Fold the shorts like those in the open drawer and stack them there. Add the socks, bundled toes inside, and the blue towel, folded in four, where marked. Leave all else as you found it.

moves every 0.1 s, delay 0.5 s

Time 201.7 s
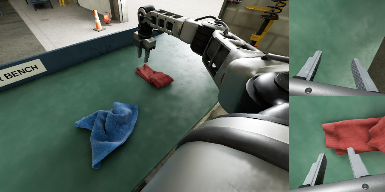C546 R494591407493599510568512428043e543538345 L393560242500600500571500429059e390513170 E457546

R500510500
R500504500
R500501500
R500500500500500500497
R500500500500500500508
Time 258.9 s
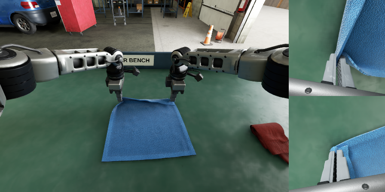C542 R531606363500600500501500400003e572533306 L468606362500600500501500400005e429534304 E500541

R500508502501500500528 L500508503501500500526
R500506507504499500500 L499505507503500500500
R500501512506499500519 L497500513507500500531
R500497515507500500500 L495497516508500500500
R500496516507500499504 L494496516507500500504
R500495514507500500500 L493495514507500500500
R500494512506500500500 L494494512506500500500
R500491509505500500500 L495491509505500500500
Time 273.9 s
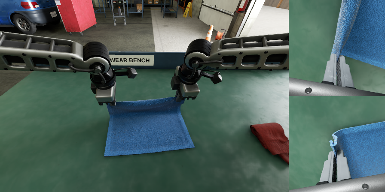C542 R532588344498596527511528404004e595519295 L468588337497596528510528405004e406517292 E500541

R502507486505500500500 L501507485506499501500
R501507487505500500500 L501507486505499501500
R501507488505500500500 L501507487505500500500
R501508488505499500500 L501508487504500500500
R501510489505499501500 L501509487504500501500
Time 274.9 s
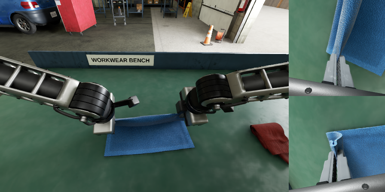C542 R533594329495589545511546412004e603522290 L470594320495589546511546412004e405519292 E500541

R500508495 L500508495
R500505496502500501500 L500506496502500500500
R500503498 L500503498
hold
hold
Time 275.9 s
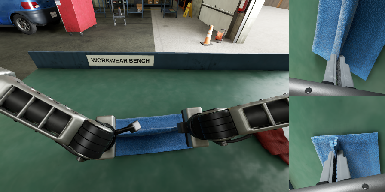C542 R534604322494584553510554416004e604530290 L470604312493584554510554417004e410527296 E500541

R500505497495500499500 L500506496495500499500
R500504498496500500500 L500505497496500500500
R500503499497500500500 L500503498497500500500
hold
hold
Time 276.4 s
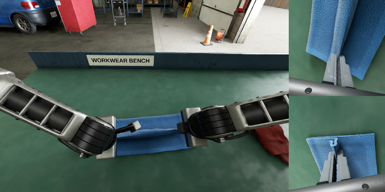C542 R534606321494588548511548413004e604530290 L471606311494588548511548413004e409528296 E500541

R501498495496500500521 L500498496496500500521
R501495490492500499530e501490499 L501496490491500499530
R502493484488500499500e498487499 L501494483487500499500
R502493478485500498503 L501492477485500499503
R502490476485500499500 L503489474485500498500
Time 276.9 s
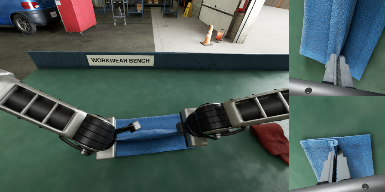C542 R534608320495591542512542410004e603530291 L471608310495591542511542410004e409528296 E500541

R502487478486500499500 L503487476486500498503
R501483486488500499500 L501483484489500499500e494488495
R500480494491500499505 L500480493491500499500e495485494
R500477499493500499500 L500478499493500499500e495488494
R500475501494500499500 L500475501494500500504
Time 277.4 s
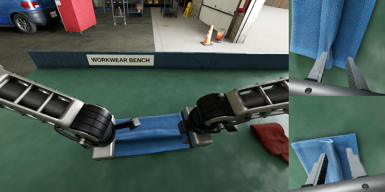C542 R535605313497596526512526404037e603524290 L471605302496597525512526404037e406525294 E500541

R500476502495500499500 L500476503495500500500
R500479503496501499508 L500479504496499499503
R502483503497505500500 L497482505497497500500
R505486503499508500506 L495484506499496500500
R509487503500510500500 L493485507500495500500
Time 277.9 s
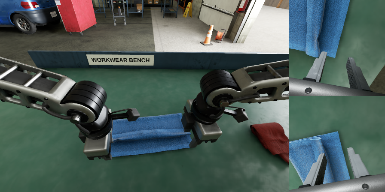C542 R536595306499600506513506401042e604519289 L472595295500600506512506401040e403519291 E500541

R512487503500510500506 L490486508500495500505
R515488503500510500500e510494487 L486487509500495500500
R518489503500510500506 L483487510500495500503
R522490503500509500500 L481488511500495501500
R525492504500509500505 L479489512500495501500
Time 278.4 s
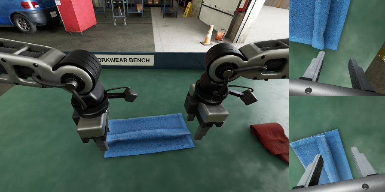C542 R537584308500600500506500400056e604514287 L471583297500600499516499401047e401515288 E500541

R528493504500510500500 L476491513500495500500
R529494503500510499505 L475492513500495500504e485499484
R527496502500508499500 L477494512500496500500
R524498502500507500500 L480496511500497500500
R518499502500505500500 L483499509500497501500
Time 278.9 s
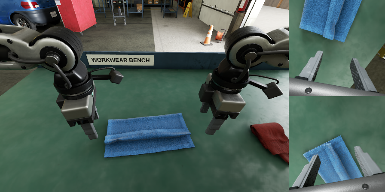C542 R546577310499600500487500401068e611513279 L463576302500600499526499403055e394513282 E500541

R513499501500504499500 L488499507
R507500501 L494500503500499500500
L498500501
hold
R500500500
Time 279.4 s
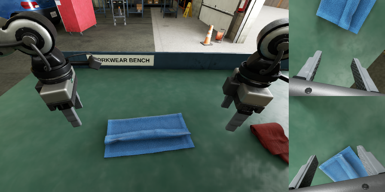C542 R560574312499600500471500404078e619516269 L450572309501600499533499406059e387514274 E500541

hold
R496502502499503500500 L503503501500496501500
R492505504499507499500 L506506503499492501503
R487509507498510498500 L509509505498488501500
R484510508497512498500 L512511505497485502500
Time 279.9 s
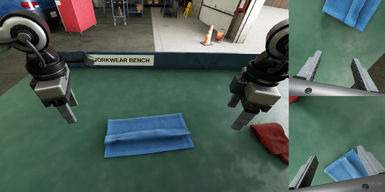C542 R564574312500600500467500406078e620517267 L447572311500600499536499407059e385515272 E500541

R483511509497513498500e485493521 L513511506497484502500
R484511509498514498500e484493520 L512511506497484502500
R483510508498514498500 L512512506498484502500
R483510508498513499497 L513512506498484502503
R483510509498513499500 L513511506497484502500
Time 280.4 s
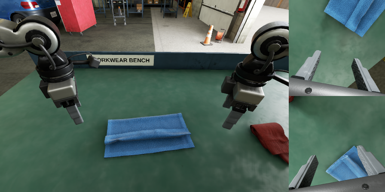C542 R559578315502600496454498411078e616516274 L450575313498600496551497414062e390515278 E500541

R484510509497513498500 L512511506497484502500
R483510509497513498500 L512512506498484502500
R483511508498513498500 L512512506498484501500e514501510
R483511508498514498500 L513511505497484501500
R483510508497514498497 L513511505497484502503
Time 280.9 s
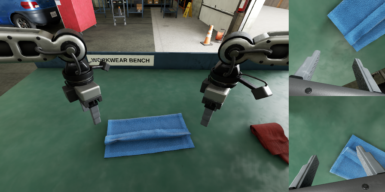C542 R550583319504600492435496424075e608514283 L457581316497599490573496432065e396516284 E500541

R483510509498513498500 L513512506497484502500
R483510509498513498500 L513511506498484502500
R483510509497513498500 L512511506498484502500
R483511508497513498500 L512511506497484502500
R483511508498513498500 L513512506497484502500
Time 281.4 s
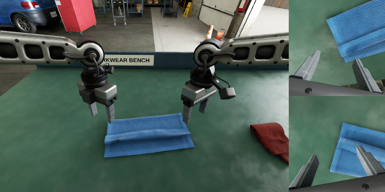C542 R541589323505599485417496444075e597515293 L463587319497599484591496458065e404517291 E500541

R484510508498513498497 L513511506498485502500
R485509507498512499497e482503508 L511510505498487501500
R487507507499510499500e485502506 L509509504498488501500
R491505506499507499500 L507506504499491501500
R494504503499505499500 L505504503499494501500
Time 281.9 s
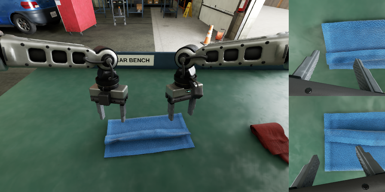C542 R530595328505597478405498470072e584520301 L471595323500597477600498492068e413521297 E500541

R496502501 L503502501
R499501500500501500500 L501501500500499500500
R500500500
hold
hold
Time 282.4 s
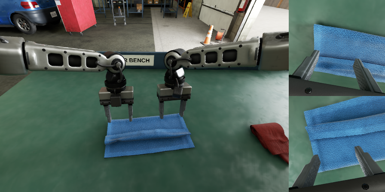C542 R524599331503597474401500486069e577522304 L476599325502597474599501511068e418524300 E500541

R500503501501500500500 L500502500501500500500
R500507501503500501500 L500506500503500500500
R500510499504500501500 L500510500504500500500
R501511498505500500500 L500512499505500500500
R501512498505500500500 L500512498506500500500
R500512498506500501500 L500511496506500500500
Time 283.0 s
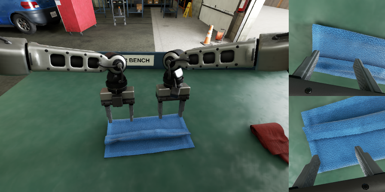C542 R524599331503597474401500488069e576522304 L476599325502597474599501513068e418524300 E500541

R500512496506500501500 L500511496506500500500
R501510494506500500500 L500511495506500501500
R501507492505500500500 L501508492504500501500
R501503490503500501500 L502503490503500500500
R501501489 L501501489
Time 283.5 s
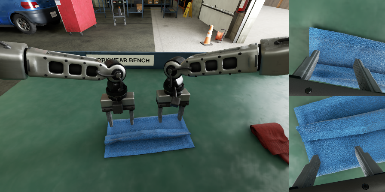C542 R524605331502598483401500488069e578523304 L476605325502599483599500513068e417525299 E500541

R501501488 L501500488
R501500488 L501500487e499495499
R502500488 L501500487
R502500487 L502500488
R501500488 L501500488
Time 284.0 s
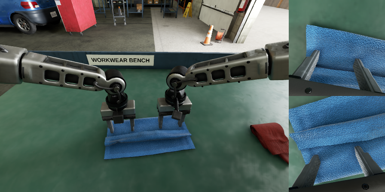C542 R524609326500600491401499488069e582522302 L477609320501600492599500513068e415525299 E500541

R501500490 L501500489
R501500491 L501500491
R501500493 L501500494
R500500495 L500500495
hold
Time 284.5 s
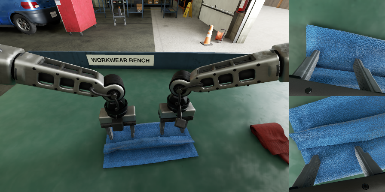C542 R525609320500600491401499488069e584522301 L478609314501600492599500513068e415523298 E500541

hold
hold
R500498500502500500500 L500498500501500500500
R500497500503500500500 L501497500503501501500
R501497498504500500500 L501498499504501501500
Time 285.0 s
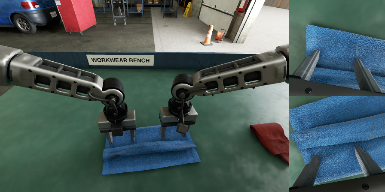C542 R526609316500600491401499488069e586521300 L478609310501600492599500513068e414523298 E500541

R501499496504500500500 L501499497503500500500
R501500495504500500500 L501499495503500500500
R501500494503500500500 L500500494503500500500
R501500494e500495499 L500500493502500500500
R500500494501500500500 L500500494
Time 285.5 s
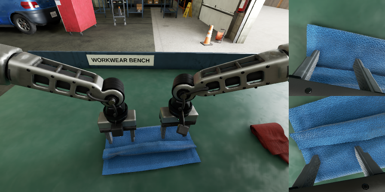C542 R526608316500600494401500488069e586520300 L478608310500600494599500512068e415522298 E500541

R500500493 L501500493501500501500
R501500493 L501500493
R501500494 L501500494500500500500
R501500494 L501500494
R501500494 L500500494
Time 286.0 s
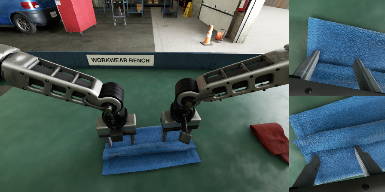C542 R526608313500600500401500488069e587518299 L478608307500600499599500512068e414521298 E500541

R500500495 L500500495
R500500496 L500500496
R500500497 L501500497
hold
hold
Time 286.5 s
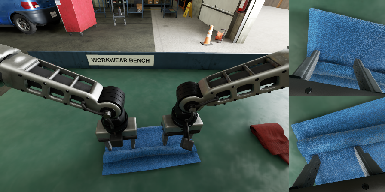C542 R527608309500600500401500488069e588517299 L479608303500600500599500512068e415520298 E500541

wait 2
R500500498 L500500498
R500500496499500500500 L500500496499500500500
R501499494498500500500 L500500494498500500500
R501499492498500500500 L500500492
R501499492498500500500 L500500491498499499500
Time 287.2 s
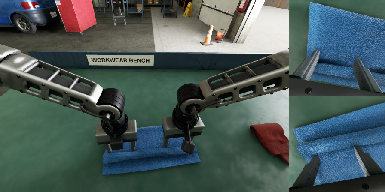C542 R527608308500600500401500488069e589517298 L479608302500600500599500512068e415520298 E500541

R501499492498500500500 L501499492498499499500
R501499492498500500500 L501499492498500500500e502497500
R501499492498500500500 L501499492498500500500
R501500493498500500500 L501499493498500500500
R500500494498500499500 L501500494
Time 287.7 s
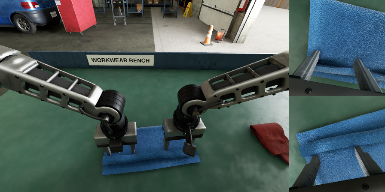C542 R527608305500600498401500488069e589517298 L479608298500600498599500512068e415520298 E500541

R500500495 L500500495499500500500
R500500496499500500500 L500500497499500500500
hold
L501500499
hold
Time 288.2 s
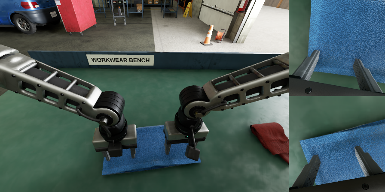C542 R528607301500600494401500488069e590517297 L480607294501600494599500513068e415519298 E500541

L500500500
R500498500 L500499500
R502490501503500500500 L500491501502500500500
R504481502505500501503 L501484502505500500500
R509477502505500501500e513483487 L503482502505500500500
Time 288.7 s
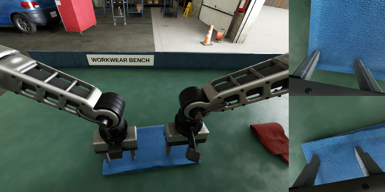C542 R528607299501600493401500487069e590517298 L480607293501600493599500513068e415520298 E500541

R515476503503501500504 L505484503503500501500
R522478504 L508487505
R528480505500501500504 L511490507
R533482505500501500500 L513491508
R537484505500501500504 L514492510
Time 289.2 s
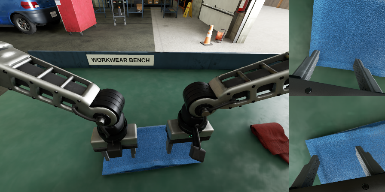C542 R530600300500600499401500488072e594512294 L481602294501600498599500513068e415516297 E500541

R540486506500502500500e532513465 L515493511
R542487507500502499503e529515465 L516494511
R543489507500501499500 L515496510
R542490506500501500505 L514497509
R541492506500502500500 L513498508
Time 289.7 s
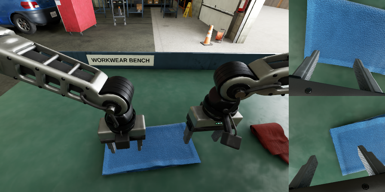C542 R544590302499600500401499489084e606510283 L486596297500600499599500513068e419513298 E500541

R539494505500502499504 L511499507
R538494505 L510500505
R538494505500502499505 L509500505
R538495505 L509500504
R537495506500501500504 L509500504
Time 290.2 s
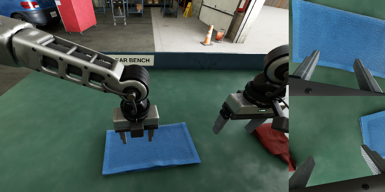C542 R567584306499600500400499492092e622517264 L494594303500600499599500513068e426513300 E500541

R538496505500502500500 L508500504
R538497505500502499503 L507500503
R534498504 L506500502
R528499503500501500500 L505500502
R521499502 L504500501
